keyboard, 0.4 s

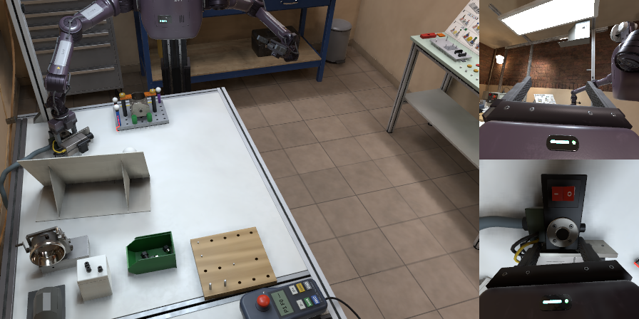R -716 1242 1549, 0 100 0, 54 0 84, 72. L 167 963 1972, -62 -57 -54, -65 0 76, 110. Base. Camera 1282, 2 65 76, 100 -3 0

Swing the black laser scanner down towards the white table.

R> r3 z15
